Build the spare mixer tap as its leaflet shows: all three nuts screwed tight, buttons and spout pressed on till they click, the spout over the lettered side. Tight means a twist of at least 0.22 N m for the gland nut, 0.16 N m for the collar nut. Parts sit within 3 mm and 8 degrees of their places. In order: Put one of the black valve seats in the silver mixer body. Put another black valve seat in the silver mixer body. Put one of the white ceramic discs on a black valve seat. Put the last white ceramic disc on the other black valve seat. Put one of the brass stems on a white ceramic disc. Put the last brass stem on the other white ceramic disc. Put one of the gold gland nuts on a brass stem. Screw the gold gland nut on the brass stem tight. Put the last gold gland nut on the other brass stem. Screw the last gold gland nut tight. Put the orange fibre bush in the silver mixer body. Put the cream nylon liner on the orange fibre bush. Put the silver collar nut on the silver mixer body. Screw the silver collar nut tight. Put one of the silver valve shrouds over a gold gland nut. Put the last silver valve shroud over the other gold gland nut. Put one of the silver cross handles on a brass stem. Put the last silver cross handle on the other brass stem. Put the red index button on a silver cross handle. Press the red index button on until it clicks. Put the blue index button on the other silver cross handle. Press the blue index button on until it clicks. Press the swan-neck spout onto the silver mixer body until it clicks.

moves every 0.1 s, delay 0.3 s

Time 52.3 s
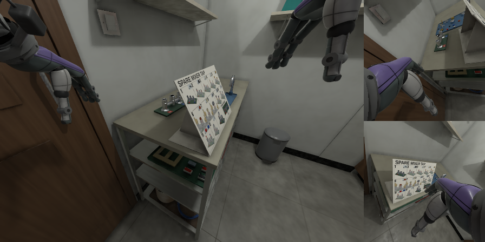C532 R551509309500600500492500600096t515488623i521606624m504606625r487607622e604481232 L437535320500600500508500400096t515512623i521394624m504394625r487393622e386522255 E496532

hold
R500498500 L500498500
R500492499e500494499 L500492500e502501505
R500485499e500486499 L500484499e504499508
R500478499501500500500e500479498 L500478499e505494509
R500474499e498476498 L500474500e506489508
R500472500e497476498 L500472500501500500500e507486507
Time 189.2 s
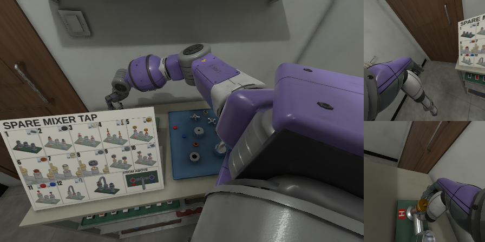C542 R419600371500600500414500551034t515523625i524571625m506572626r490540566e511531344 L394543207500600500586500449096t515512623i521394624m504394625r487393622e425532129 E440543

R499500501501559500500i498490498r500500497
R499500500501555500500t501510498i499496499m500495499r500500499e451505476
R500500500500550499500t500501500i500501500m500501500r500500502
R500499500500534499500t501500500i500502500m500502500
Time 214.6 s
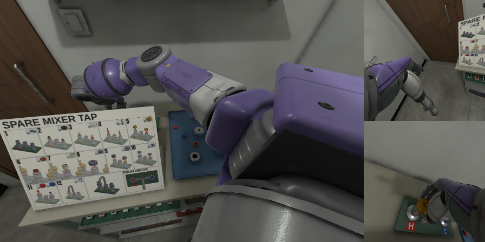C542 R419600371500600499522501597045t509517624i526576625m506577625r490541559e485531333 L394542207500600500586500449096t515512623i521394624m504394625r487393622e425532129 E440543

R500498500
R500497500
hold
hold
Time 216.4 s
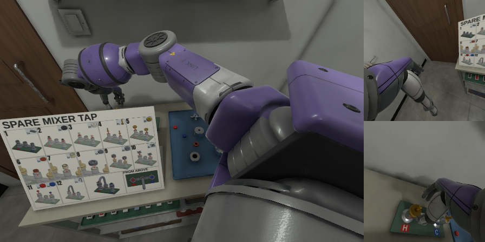C542 R420585371500600500522500598049t515515624i524579625m506579625r490540566e489522334 L394542207500600500586500449096t515512623i521394624m504394625r487393622e425532129 E441543

R553490495499495499500
R553497495499496499500
R554504495499497499500e557508506
R554508495500496500500e557512502
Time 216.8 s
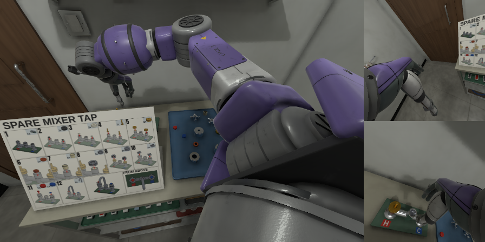C542 R438575369500600500515500599049t515515624i524579625m506579625r490540566e509516342 L394543207500600500586500449096t515512623i521394624m504394625r487393622e425532129 E440543

R552512495500495500500e556516498
R552515495499495499500
R550517495499495499500
R549519495499495499500
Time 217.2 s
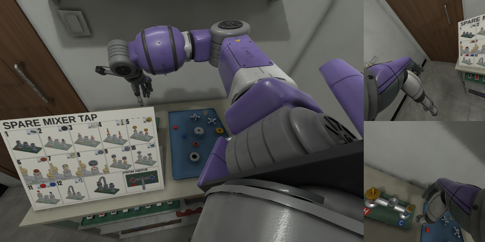C542 R460575367499600500509500600049t515515624i524579625m506579625r490540566e533519345 L394543207500600501586500449096t515512623i521394624m504394625r487393622e425532129 E440542

R548521495500495499500
R543519496500495500500
R533516497
R522511498500498500500
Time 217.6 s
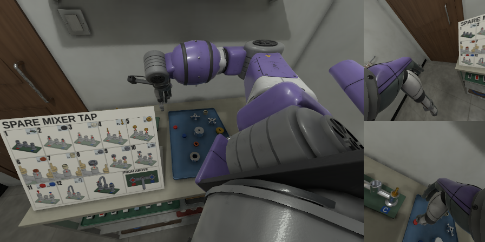C542 R481582365500600500502500600049t515515624i524579625m506579625r490540566e557530341 L394542207500600501586500449096t515512623i521394624m504394625r487393622e425531129 E441543

R510505499
hold
hold
hold
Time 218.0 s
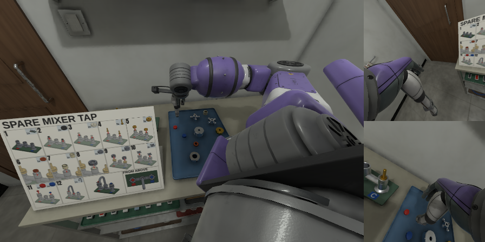C542 R495588363500600500496500600049t515515624i524579625m506579625r490540566e572539333 L394542207500600500586500449096t515512623i521394624m504394625r487393622e425532129 E440543

B496498499
B486492498
B474485496
B469482495
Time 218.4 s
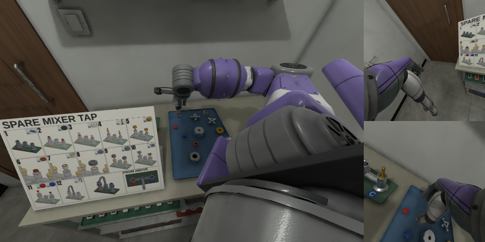C542 R496588363500600500496500600049t515515624i524579625m506579625r490540566e573539332 L394542207500600500586500449096t515512623i521394624m504394625r487393622e425532129 E440543

B474484495
B487492497
hold
hold
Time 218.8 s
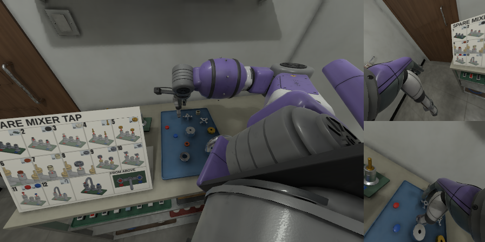C542 R496589363500600500496500600049t515515624i524579625m506579625r490540566e570539332 L394542207500600500586500449096t515512623i521394624m504394625r487393622e422532129 E440543

hold
hold
hold
hold
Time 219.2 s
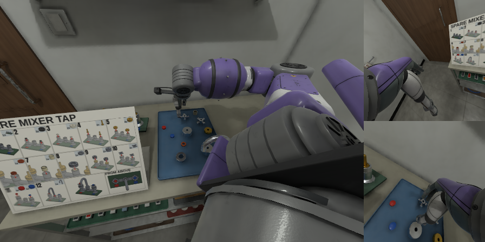C542 R496588363500600500496500600049t515515624i524579625m506579625r490540566e574539332 L394542207500600500586500449096t515512623i521394624m504394625r487393622e426531129 E441543

hold
R511504499500495500500t500501500
R523508498500490500500
R532512496500486500500
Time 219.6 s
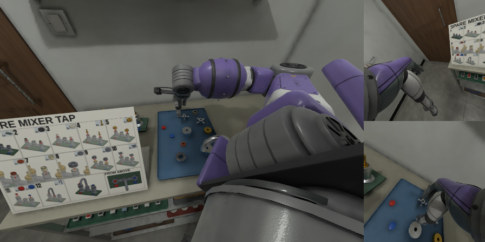C542 R496588363500600500496500600049t515515624i524579625m506579625r490540566e573539332 L394542207500600500586500449096t515512623i521394624m504394625r487393622e425532129 E440543

R534513496501484500500
R535514496500482500500e537519452
R534513497500482500500
R530513497500482500500
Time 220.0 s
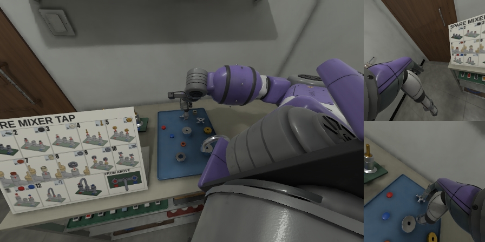C542 R505592362500600500481500598048t515515624i524579625m506579625r490540566e582544324 L394542207500600500586500449096t515512623i521394624m504394625r487393622e425532129 E440543

R528513497500482500500
R526512497500483500500
R526512497500485500500e513495473
R529516497500489500500e511497474
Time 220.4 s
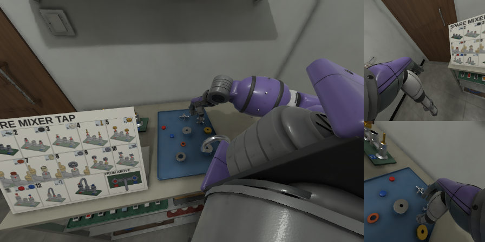C542 R519598361500600500456500590048t515515624i524579625m506579625r490540566e596549305 L394542207500600500586500449096t515512623i521394624m504394625r487393622e425532129 E440543

R532521497500492500500e510489477
R523520497500495500500e507483488
R512517499500497500500e503481500
R503511500e500487505
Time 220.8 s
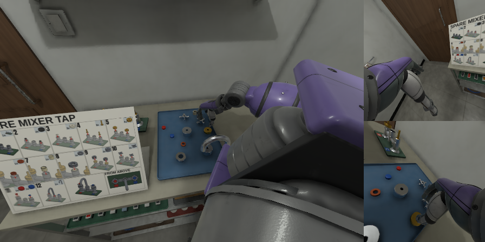C542 R530604360500600501440500580048t515515624i524579625m506579625r490540566e601547294 L394542207500600500586500449096t515512623i521394624m504394625r487393622e425531129 E441543

R500505500e499489506
Re500495502
hold
hold
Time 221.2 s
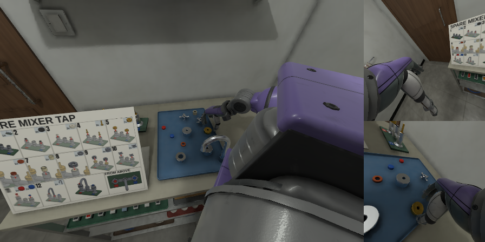C542 R535610359500600500437500578048t515515624i524579625m506579625r490540566e603540291 L394542207500600500586500449096t515512623i521394624m504394625r487393622e425531129 E441543

hold
hold
R498506501
R497512501
R497516501
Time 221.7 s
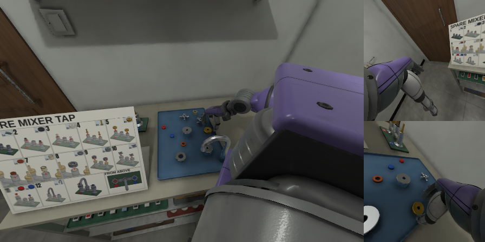C542 R535609359500600501437499578048t515515624i524579625m506579625r490540566e603539292 L394542207500600500586500449096t515512623i521394624m504394625r487393622e425531129 E440543

R499515500
R500512500
R500508500
R500504500
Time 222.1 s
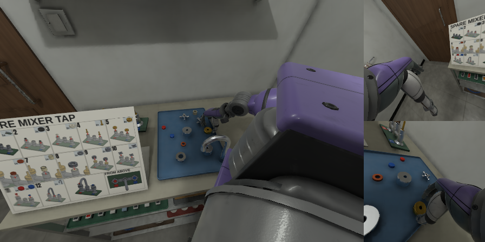C542 R534613359500600500437500578048t515515624i524579625m506579625r490540566e602541294 L394542207500600500586500449096t515512623i521394624m504394625r487393622e425531129 E440543

hold
hold
Rt500505500i500495500m500495500
hold
